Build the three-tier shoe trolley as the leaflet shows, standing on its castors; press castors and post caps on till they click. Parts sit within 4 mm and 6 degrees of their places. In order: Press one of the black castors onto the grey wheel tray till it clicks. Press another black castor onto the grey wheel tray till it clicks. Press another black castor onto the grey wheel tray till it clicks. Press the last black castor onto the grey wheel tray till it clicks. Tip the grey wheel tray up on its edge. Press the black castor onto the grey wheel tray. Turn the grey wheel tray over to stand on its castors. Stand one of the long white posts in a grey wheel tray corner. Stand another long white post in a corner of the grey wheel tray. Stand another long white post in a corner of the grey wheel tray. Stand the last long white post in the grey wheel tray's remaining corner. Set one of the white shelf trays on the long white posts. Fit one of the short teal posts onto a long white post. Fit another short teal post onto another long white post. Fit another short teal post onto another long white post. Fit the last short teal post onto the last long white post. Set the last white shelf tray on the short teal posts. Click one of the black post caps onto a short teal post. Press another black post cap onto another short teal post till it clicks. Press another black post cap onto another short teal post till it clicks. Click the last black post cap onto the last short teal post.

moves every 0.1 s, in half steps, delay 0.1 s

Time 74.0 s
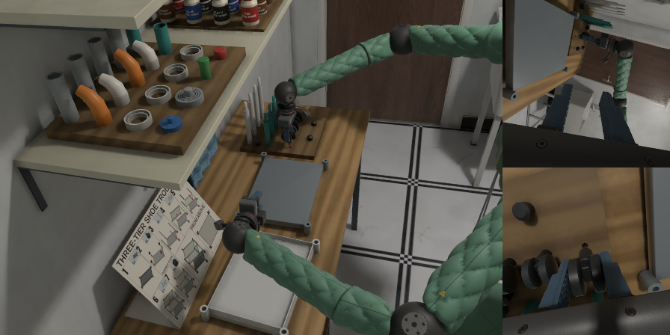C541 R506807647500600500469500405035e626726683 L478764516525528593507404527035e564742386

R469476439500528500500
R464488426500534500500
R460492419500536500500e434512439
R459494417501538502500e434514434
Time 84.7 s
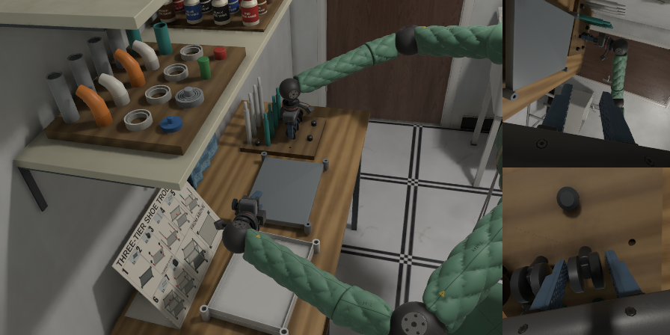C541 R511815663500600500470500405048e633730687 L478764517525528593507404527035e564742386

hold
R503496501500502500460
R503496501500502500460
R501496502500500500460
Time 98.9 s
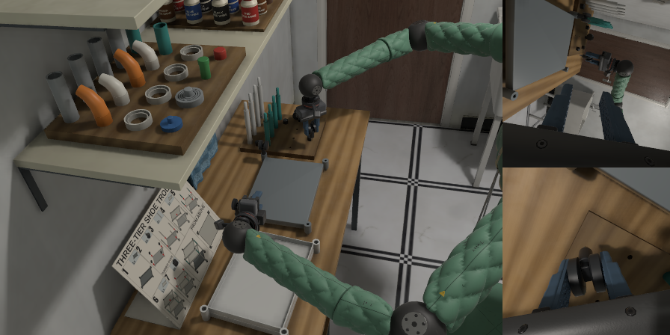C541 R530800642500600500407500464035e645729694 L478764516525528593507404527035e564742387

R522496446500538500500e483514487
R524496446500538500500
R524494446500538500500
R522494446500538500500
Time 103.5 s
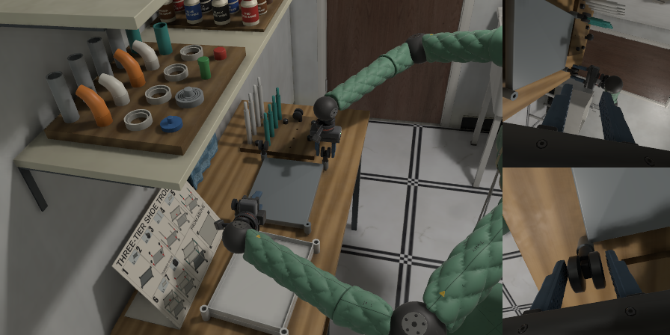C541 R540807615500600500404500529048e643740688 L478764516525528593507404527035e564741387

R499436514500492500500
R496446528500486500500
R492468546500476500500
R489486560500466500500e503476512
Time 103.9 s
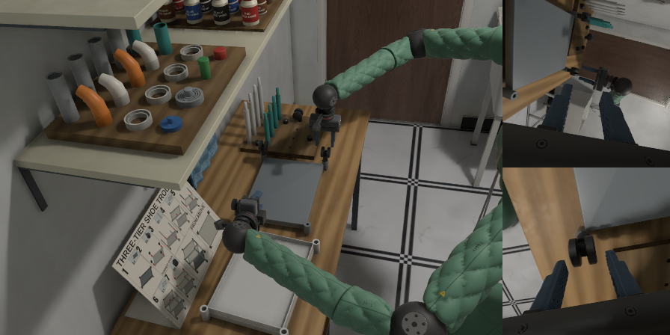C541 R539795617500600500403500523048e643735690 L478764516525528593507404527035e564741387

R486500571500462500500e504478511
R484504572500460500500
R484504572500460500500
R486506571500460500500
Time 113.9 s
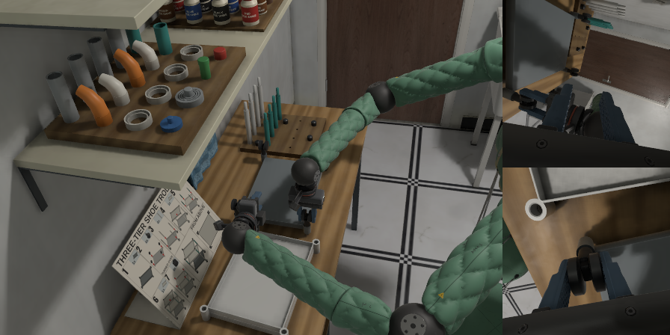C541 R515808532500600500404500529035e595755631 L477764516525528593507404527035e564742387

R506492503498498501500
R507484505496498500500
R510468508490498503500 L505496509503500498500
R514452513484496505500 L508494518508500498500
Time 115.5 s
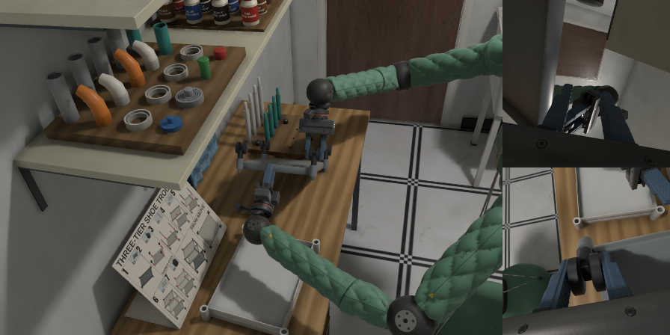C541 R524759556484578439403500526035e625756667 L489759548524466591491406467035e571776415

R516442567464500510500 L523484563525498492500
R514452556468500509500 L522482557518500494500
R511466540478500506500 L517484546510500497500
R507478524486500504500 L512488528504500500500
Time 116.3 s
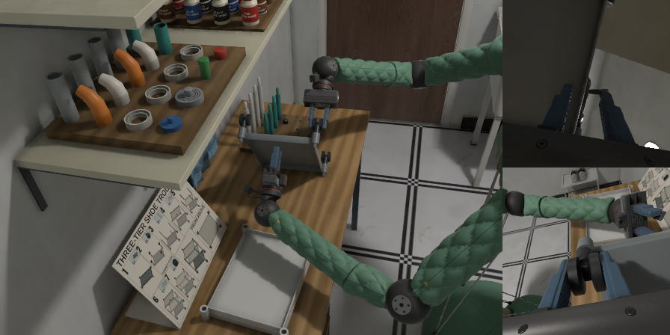C541 R528744574479553418403500526035e642762675 L494755565522447582487415448035e575787434

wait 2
L501496497
L501498495
L501498495
hold
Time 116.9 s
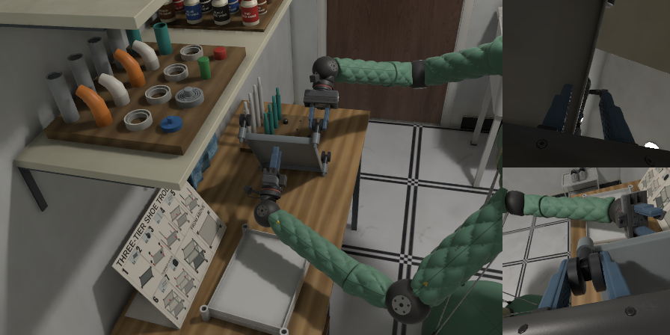C541 R528744573479553418403500525035e642762675 L494755565522447582487415448035e575787434

hold
L503494505
L503490512
L505484525
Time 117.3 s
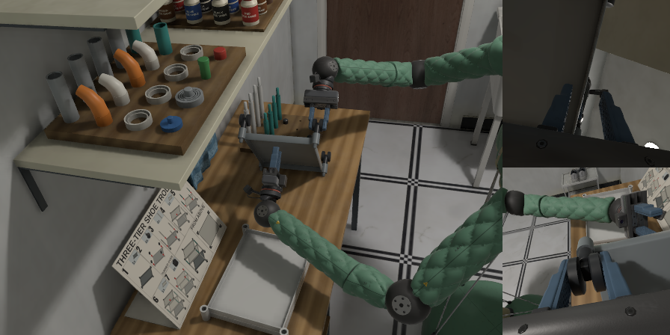C541 R528744573479554418403500526035e642762675 L494755566522447582487415448035e575787434

L508480534502500499500
L511478535
L509478527
L507482517
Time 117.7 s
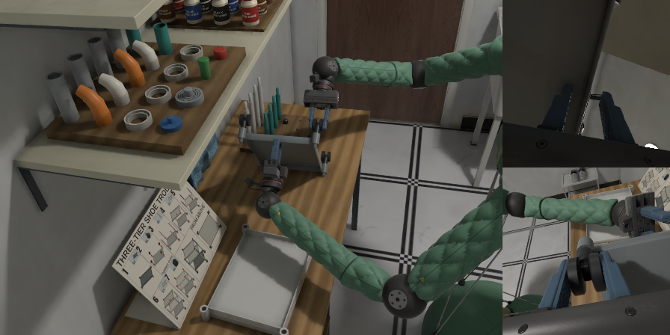C541 R528744573479553418403500525035e642762675 L496752572521446581486416448035e574787438

L505488509
hold
hold
L502496499500500500465
hold
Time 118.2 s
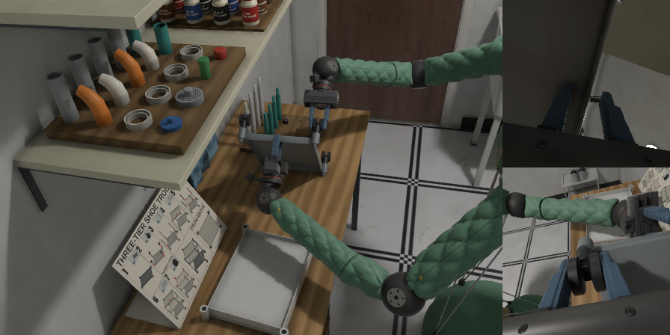C541 R528744573479553418403500525035e642762675 L496750574521446581486416448035e574787440

hold
hold
L502498496
hold
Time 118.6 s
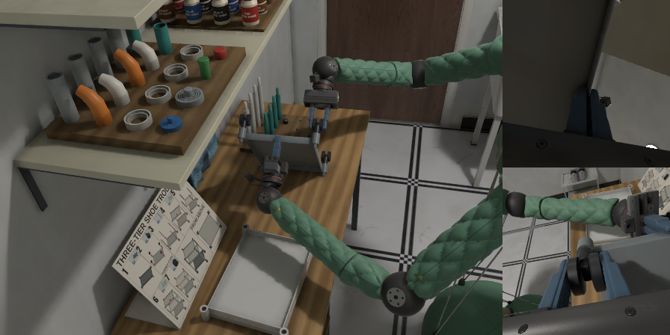C541 R528744573479554418403500526035e642762675 L496750575521446581486416448003e573787440

hold
hold
R502494499498500501513
hold
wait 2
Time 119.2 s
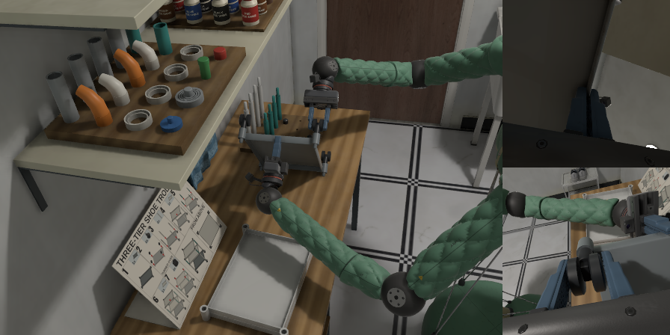C541 R528744573479554418403500525048e642762675 L496750574521446581486416448003e574787440

R503496501 L502496499
R505492509
R509482523
R512470540
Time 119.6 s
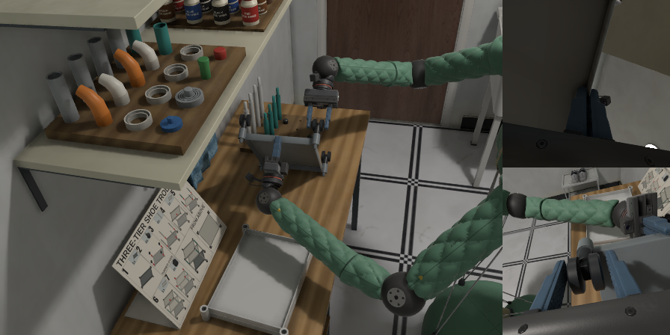C541 R528743574479553418403500525048e643762675 L496750574522446581486416448003e574787440

R507460544503500498492 L502494503497500499500
R496454537508500498500 L504488511494500501500
R478460526514500496500 L508476521486500504500
R458476522519500493500 L508462530478500506500
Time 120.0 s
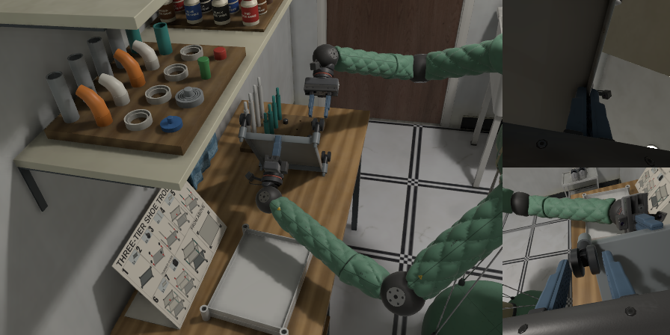C541 R529736583479555419403500525040e644757679 L496749576522447582486415449003e573786439

R443496533525502492500 L508452530470500508500
R434514554529502490500 L508444525466500508500
R428534575530504492500 L516440516464506510500
R419554580530506496500 L519436505462510511500
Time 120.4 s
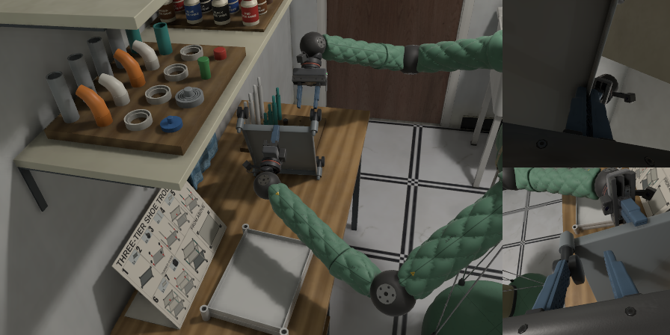C541 R520733591484568429403503525044e634746680 L495743581521467592492406467004e563774432

R410574580533506497500 L520438495462512511500
R499502498501500502500 L499512503511500496500
R500488500501502502500
R500492500502504503505
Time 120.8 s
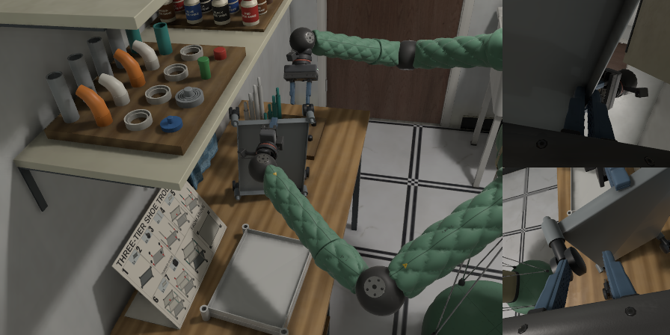C541 R516734598490573432403507523040e630742680 L494736580522487597499401487006e554757423

hold
hold
hold
hold
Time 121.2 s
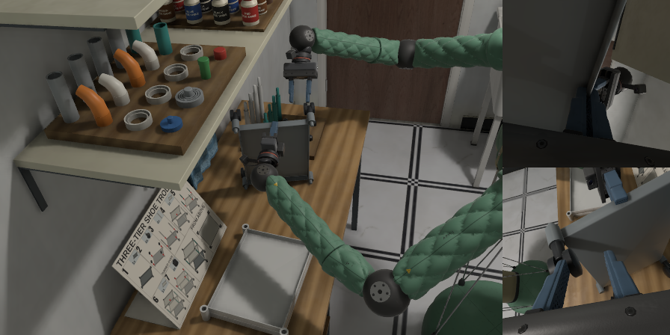C541 R516733598488573433403506524045e630741680 L494740581521477595497403477003e559767427

R504494502500500500503
R505488509
R507480519
R510478529499502503500 L503498498
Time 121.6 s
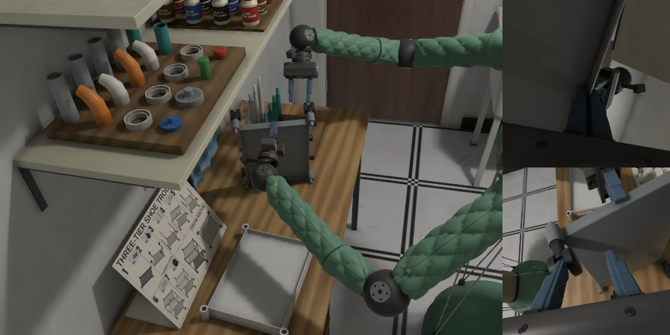C541 R516732599488573433403506524048e630741680 L494740581520476595497403476003e559767428

R511496538 L502498492501502495500
R511522542499504503500 L503498482504504495500
R508556542499508503500 L503502466510506494500
R506584543498510504500 L500508449517506493500
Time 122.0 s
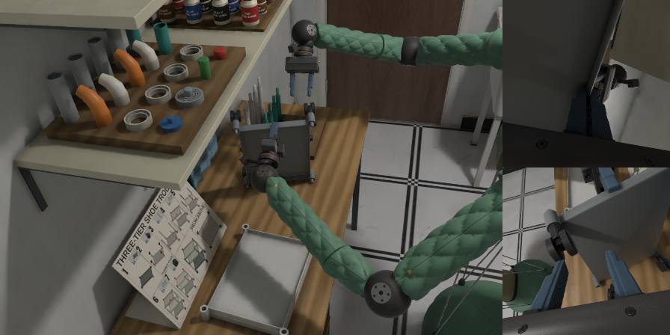C541 R518732607486573433404505526048e635741684 L494740579522475594497403475003e560768427

R507602544498510504500 L499514436522508494500
R507602544499512505500 L498518429524510493500
R507606544499512505500 L496524426526510494500
R507604544499510505500 L494526427525508495500
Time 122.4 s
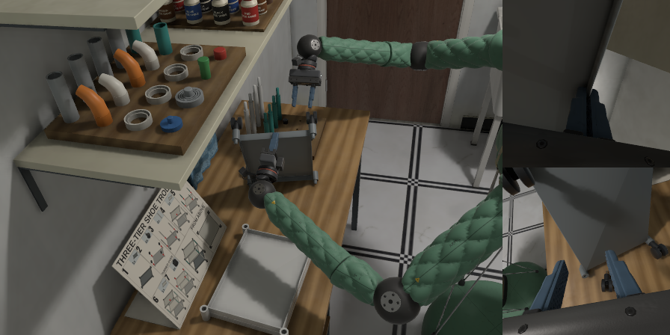C541 R519752616478571433406503533048e647749686 L494743567527461588493408461003e566776427

R508606542499510505500 L492530431525508495500
R507602540499512505500e535534493 L491532436522508494500
R504598530499510503500e524530490 L491532445520508495500
R502590520499506503500 L491528452518508494500
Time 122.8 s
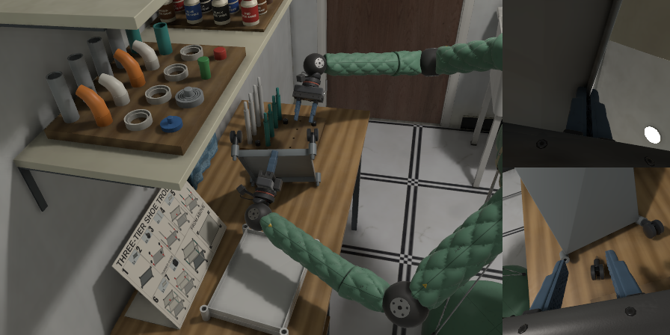C541 R520774625471569434408500540048e659757686 L493750553531445577489417445003e573783429

R499584505501504502500 L492526463513506495500
R497578495 L495522471510504494500
R495574487 L495516480506504494500
R494572485 L498510485504502495500
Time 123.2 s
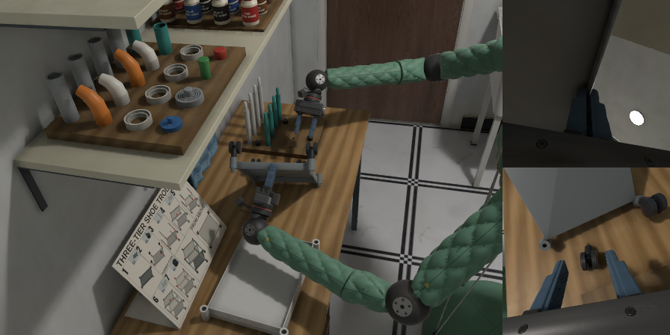C541 R519793628468569435410499543048e662763684 L491756545534436569485424436003e575786432

R495564487 L499504494
R496558486 L501500497
R497542490
R499526494
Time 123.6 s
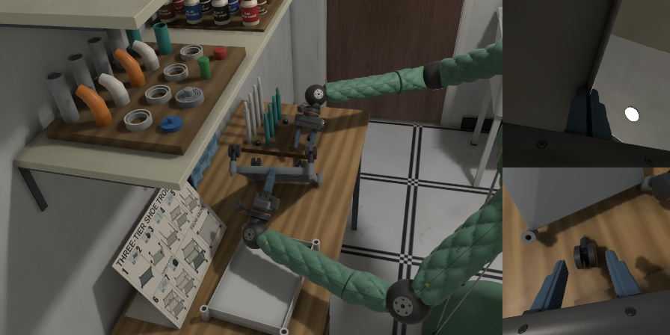C541 R518807625468569435410499543048e662768679 L490758544533433567484426434003e575787434

R500510496
hold
hold
hold
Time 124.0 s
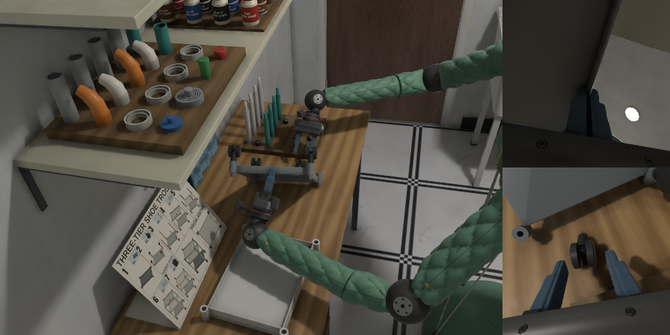C541 R517811625468569435410499543048e661770678 L490758544534433567484426434003e575787434

R503504494500504500500 L503496498
R502512487501506502500 L505498497497502499500
R499524478501508502500 L510498497
R492532470501508502500 L511498496498502501500
R489536465503506501500 L513498495499500503500
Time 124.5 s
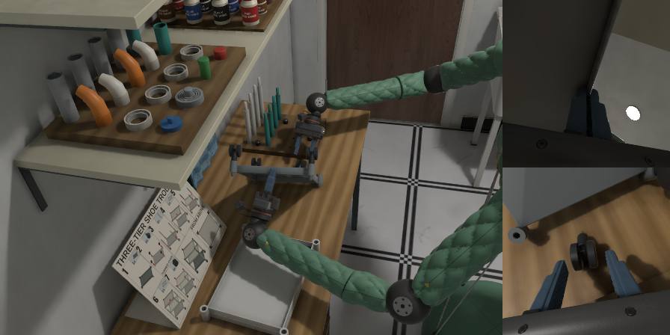C541 R517814622465569436412498547048e662772677 L491758543534434567485426435003e575787433

R485534467 L511498496
R488524475 L510498497500500500500
R494514485e477506484 L508498498
R498504492 L506498499498502501500
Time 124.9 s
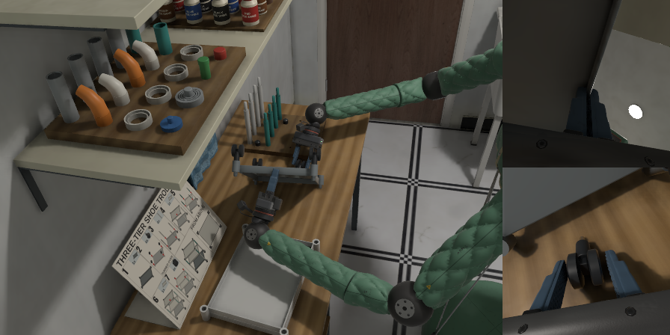C541 R514821616463569438413497549048e660776672 L493758543535434567486426434003e576788432

hold
hold
R502496499500500500460
R502496499500500500460
R502496499500500500460
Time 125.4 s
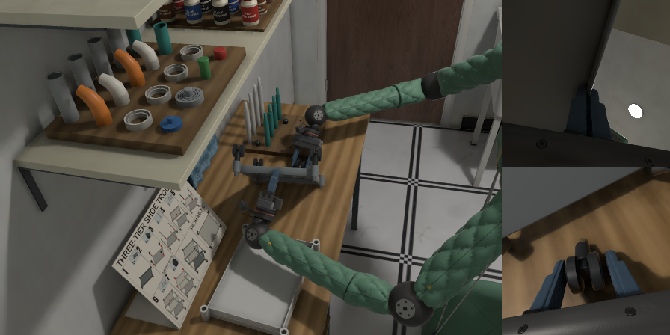C541 R514822615463569438413497549048e659775672 L493758543536434567486426434003e577788432

R502496499500500500460
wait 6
R502494499
R502490499
R502482499
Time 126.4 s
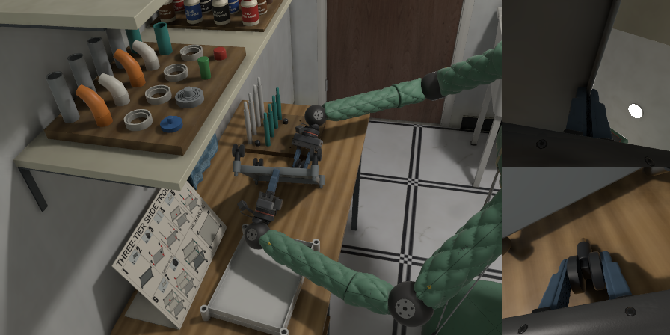C541 R514822615463569438413497549035e659775672 L493758543536434567486426434003e577788432

R503468498
R508456498502498499500
R520452495506492499500
R533454490511486496500
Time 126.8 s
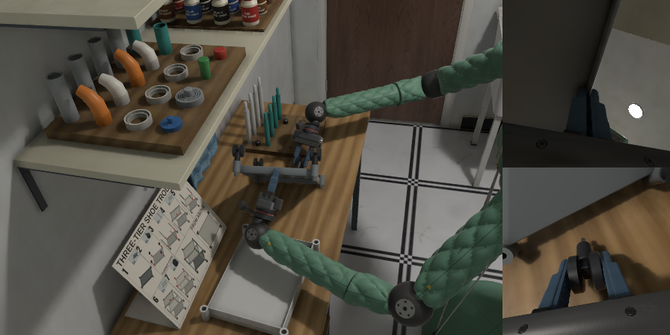C541 R514817615464570438413497548035e659773674 L493758543536434567486426434003e577788432

R548462483517480493500
R561470481519474489500
R565476481521472488500
R561480481520472491500
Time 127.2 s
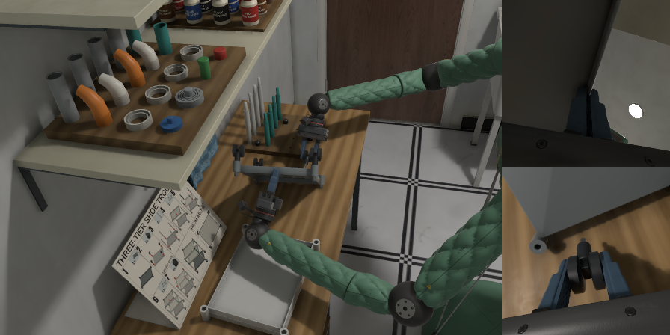C541 R524810613475578442407497536035e660768679 L493758543536434567486426434003e577788432

R548490483517478493500
R535496484512484493500
R519502489e482494497
R507502492502496499500
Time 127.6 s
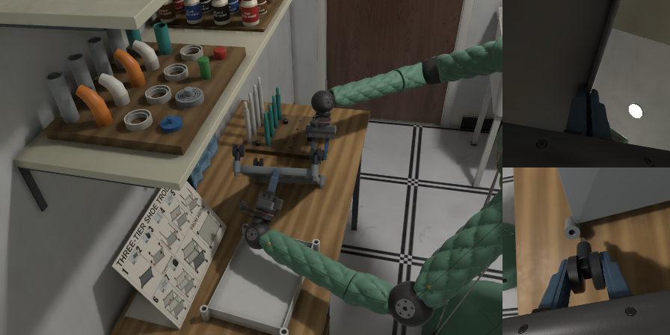C541 R534808609488585449402499521035e659763682 L493758543536434567486426434003e577788432

R502502496
hold
hold
hold
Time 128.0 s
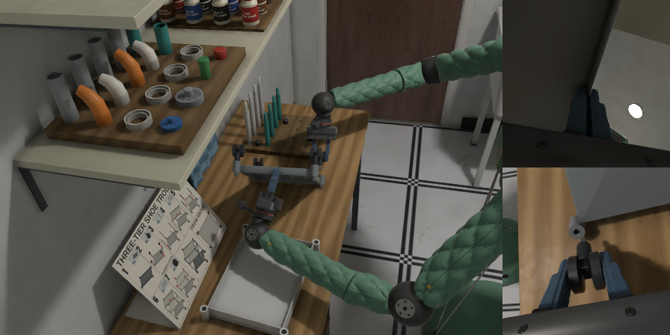C541 R534809609490586449402499519035e658763682 L493758543536434567486426434003e577788432

R504498495
R506498494
R507502489
R508506486
R506508483499500498500
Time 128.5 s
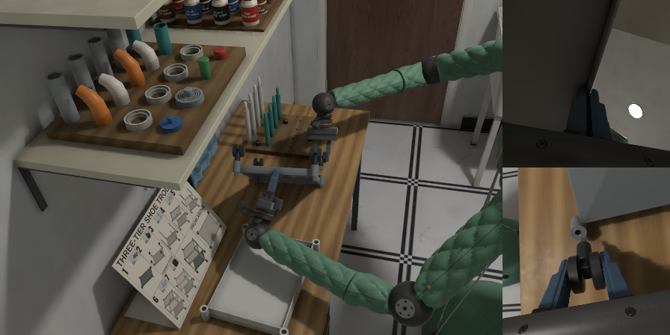C541 R535809608490586449402499519035e659763682 L493758543536434567486426434003e577788432

R502508483
R500510484
R500512484
R500510484
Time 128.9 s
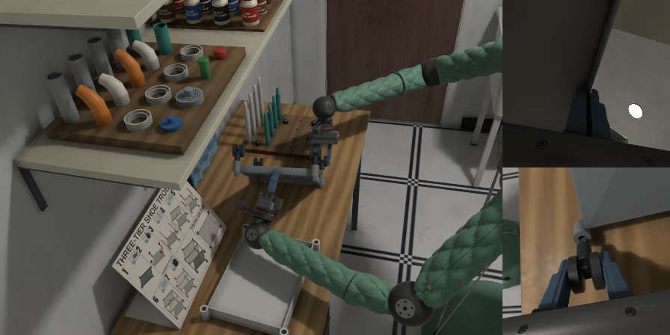C541 R535812604490585449402500519035e658765680 L493758543536434567486426434003e577788432

R498512485
R499512487
R499512487
R499512487
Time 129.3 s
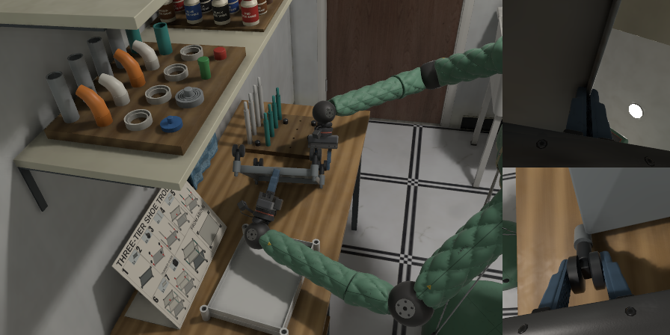C541 R535814602490585449402500519035e657767679 L493758543536434567486426434003e577788432

R498516485
R499518487
R499518487
R500518488504500500500
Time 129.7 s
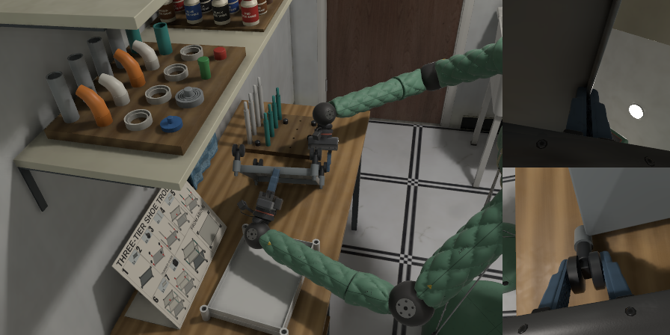C541 R535815600490585448402500519035e657767678 L493757543536435567487426435003e576787432

R499516491 L503502501
R501506497
R502498503
R502496503
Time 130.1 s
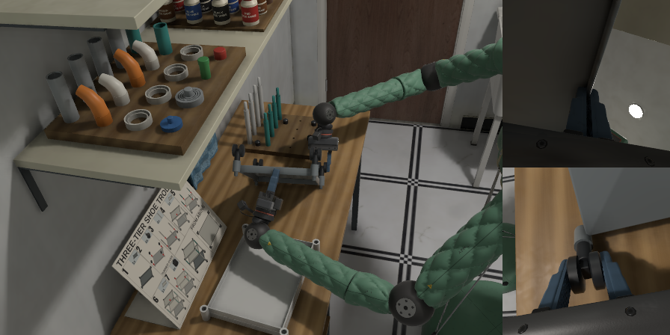C541 R535815600490585448402500520035e657768678 L493758543536435567487426434003e576787432

R502496503
hold
hold
R503496498500500500513
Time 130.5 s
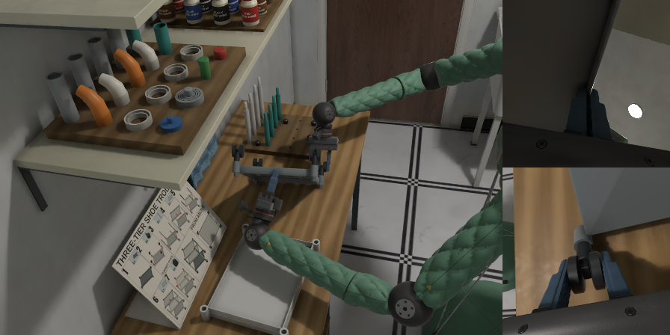C541 R535815601490585449402500520035e657767678 L493758543535434567487426434003e577788432

hold
hold
hold
R503496501
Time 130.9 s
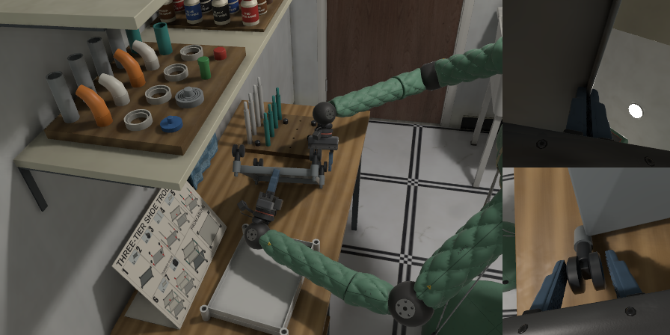C541 R535815601490585449402500520048e657767678 L493758543536434567487426434003e577788432

R502490503
R503480510
R505462520
R504444530503500501492
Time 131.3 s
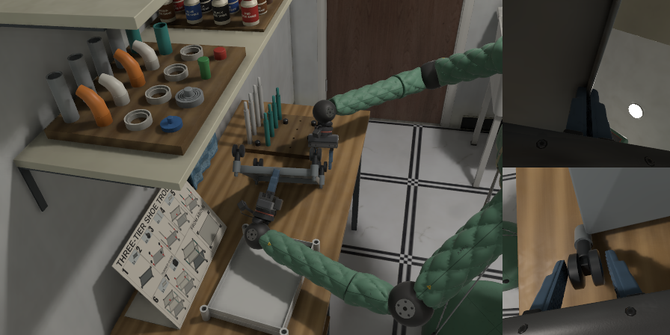C541 R535812603490585449402500520048e658766679 L493758543536434567486426434003e577788432

R491436540504500500500
R475432545506502499500 L503496501
R453436546510502497500e443462501 L504490507496502500500
R430440547514504496500 L507482519490502503500
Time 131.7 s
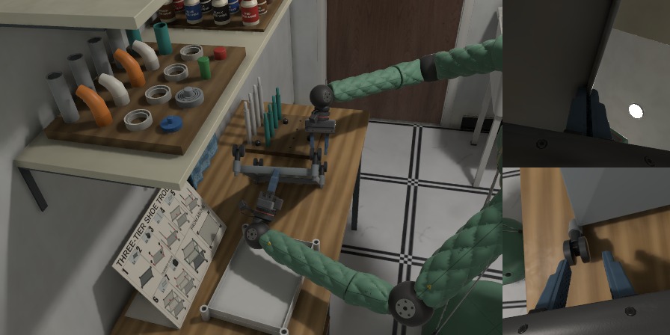C541 R532800611490587452402500521040e656760683 L493758543536435567487426435003e577788432

R417442548518504494500 L510468541481500504500
R413446546518504494500 L514456559474500506500
R412444547518504494500 L516444572466502506500
R413444549519504496500 L517436576462502506500
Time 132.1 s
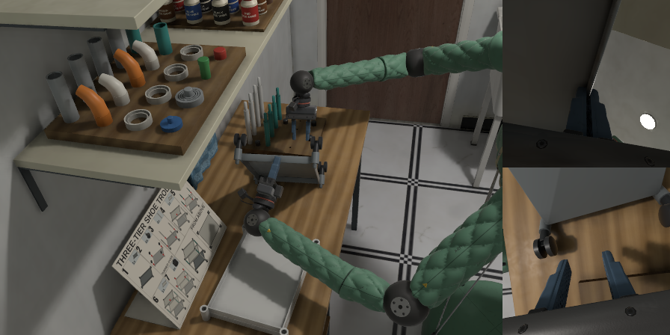C541 R514789621492592462403501523040e641752681 L495751553537446575489417446003e573784430

R413444549519504496500e404444466 L512432567458502508500
R414444548519506496500 L506434550461502509500
R413442549519506496500 L501436530461504509500
R412444547519504496500 L497440515464504510500
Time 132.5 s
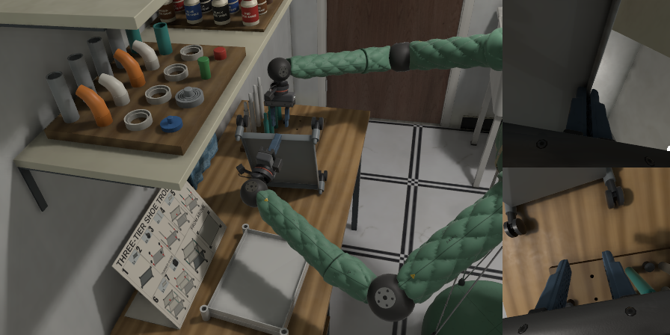C541 R496778632495596474404502527040e624741676 L497740566541472587493404473003e561770426

R413444549521504497500 L493448500464504509500
R415446549521506497500 L493456492464504509500
R422452557519506496500 L493466488464504509500
R429462569519504496500e414428428 L495476487465504511500
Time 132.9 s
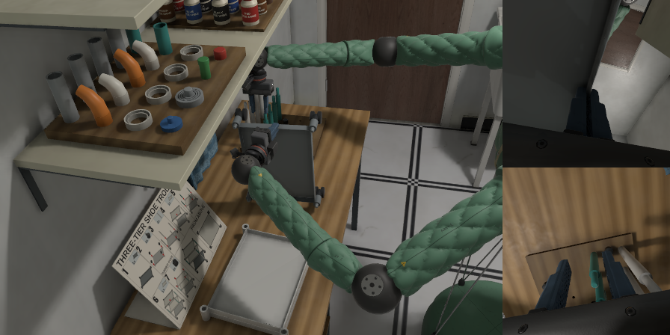C541 R477767642498599487405502530040e607728666 L495732567545501589498400502003e550749419

R447478575517504497500e427434434 L497486490465504511500
R460484574516504500500 L499494498463506512500
R480494558512502500500 L504506507463506512500
R492498537507500500500 L509518520463504512500
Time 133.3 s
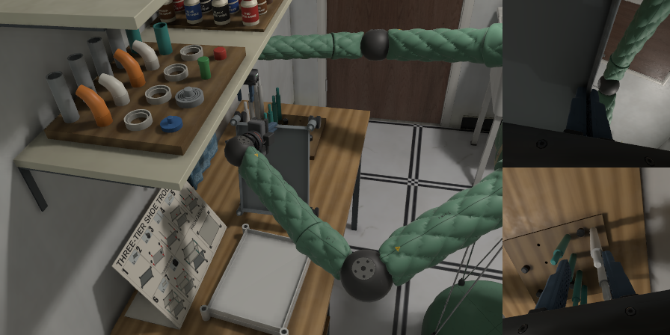C541 R466763657500600498406501533040e595716658 L494731565547528583507404529003e543732417

R499500522 L515532533463502512500
L519544549465502511500
L524554565464502510500
L529560578462502511500
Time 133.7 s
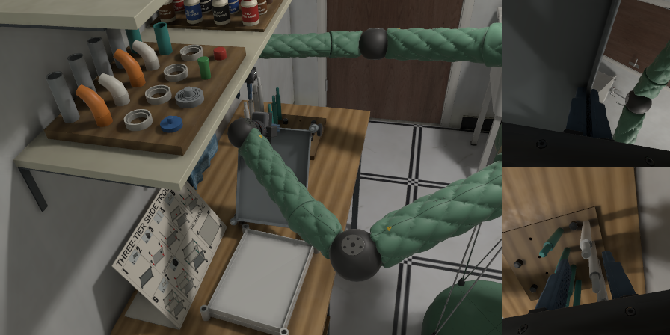C541 R465763661500600500406500533040e593713656 L496739573545553572515416552003e538721423

L531562584463502512500e470470608
L530564587467500510500e472470618
L530568587467500510500e479480626
L529570582466500508500e484484632
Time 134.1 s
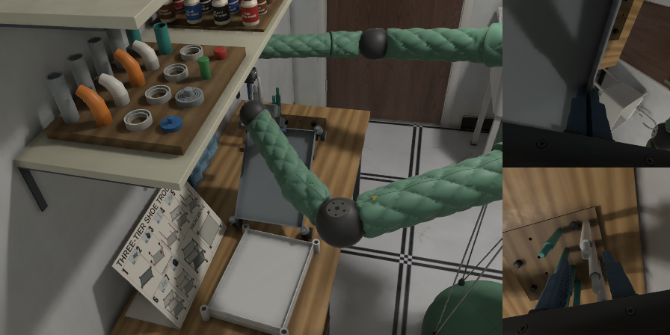C541 R465763661500600500406500533040e593714656 L502753590540573555522434572003e532713441

L529574578466500508500
L527578574466500508500
L526582568466500508500
L525588562466500508500
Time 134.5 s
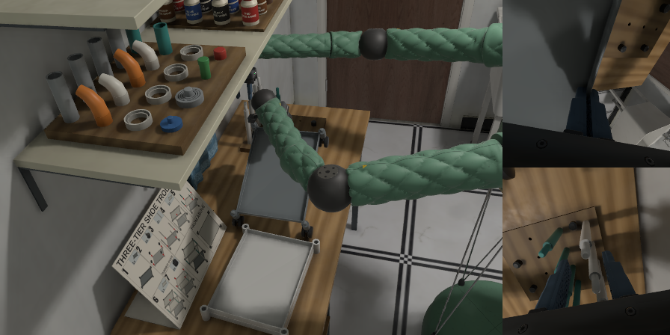C541 R465764661500600500406500533040e593714656 L507770607534588534526456586003e530708464

L522590554467500510500
L521590548468500509500
L519588540469500506500
L516580532472500507500
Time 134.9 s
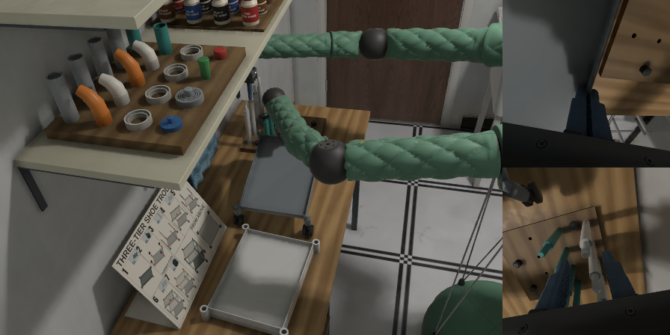C541 R465763661500600500406500533040e594714656 L511790618527596512528481594003e533708489

L512564521478500506500
L511550515481500504500
L507536508487500501500
L505526504491500501500
